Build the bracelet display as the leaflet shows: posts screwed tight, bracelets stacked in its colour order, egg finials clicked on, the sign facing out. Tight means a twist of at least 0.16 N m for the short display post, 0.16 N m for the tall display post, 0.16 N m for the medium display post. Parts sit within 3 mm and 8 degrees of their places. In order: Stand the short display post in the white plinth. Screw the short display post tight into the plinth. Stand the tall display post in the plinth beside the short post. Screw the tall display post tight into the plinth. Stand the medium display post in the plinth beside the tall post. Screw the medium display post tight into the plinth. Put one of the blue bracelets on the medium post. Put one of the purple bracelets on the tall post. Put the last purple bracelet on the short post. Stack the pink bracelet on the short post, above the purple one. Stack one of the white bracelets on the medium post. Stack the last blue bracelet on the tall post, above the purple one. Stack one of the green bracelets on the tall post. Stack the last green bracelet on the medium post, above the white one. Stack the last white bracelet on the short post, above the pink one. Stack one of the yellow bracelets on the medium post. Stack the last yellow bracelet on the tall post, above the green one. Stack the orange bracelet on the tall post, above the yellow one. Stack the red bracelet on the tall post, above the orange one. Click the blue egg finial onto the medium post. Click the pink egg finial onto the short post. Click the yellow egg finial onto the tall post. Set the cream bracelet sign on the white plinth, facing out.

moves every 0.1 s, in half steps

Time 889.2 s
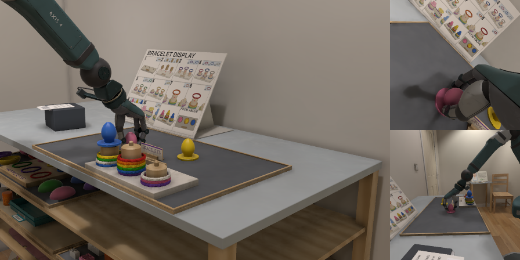C513 R456577536500600500570500572026t515525625i524565626m507565626e392466465

Rt501508498i500497498m500497498
Rt501516496i499494498m499494497
Rt502521494i499490497m499491496
Rt501519495
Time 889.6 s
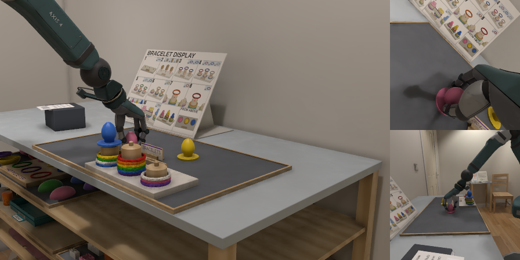C513 R456577536500600500570500572022t515528624i524565625m506564625e392466465

Ri498489497m500491497
Ri498488497
hold
R500496500
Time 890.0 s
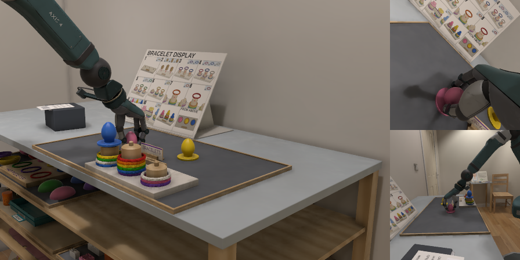C513 R456577536500600500570500572022t515528624i524565625m506564625e392466465

R501474496
R504448485500504500500
R512430462500508500500t502519494i498489497
R521428438500512500500
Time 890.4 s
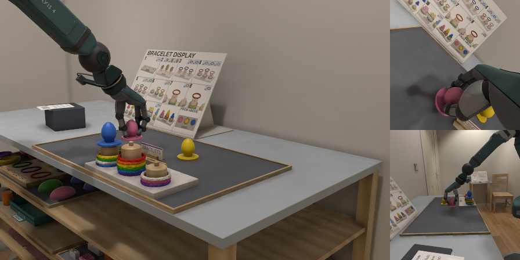C513 R458565531500600500573500569021t515528624i525565626m506564625e388463460

R526440419500516500500
R528452406500520500500
R533464402500522500500
R535472399498522500500
